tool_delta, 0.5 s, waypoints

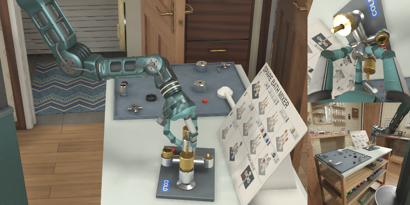R 97 830 1272, 27 96 -5, -43 17 89, 39, tips 0 -28 153, 24 14 153, -24 14 152. Base. Camera 956, 0 48 88, 100 1 0

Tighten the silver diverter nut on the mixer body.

R500501500500500501490t500506500i495497500m504498500 B500500500
